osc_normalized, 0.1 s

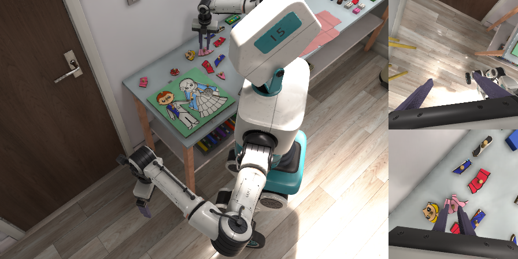R 441 -566 45, 0 0 -100, -100 -10 0, 27. L 349 405 266, 0 0 -100, 0 -100 0, 128. Base. Camera 84 754 1304, 17 -52 -84, -96 -28 -2

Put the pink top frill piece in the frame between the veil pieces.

[0.000, 0.000, -0.039, 0.000, 0.000, 0.000, 0.58, 0.000, 0.000, 0.000, 0.000, 0.000, 0.000, -1.00, 0.000, 0.000, 0.000]
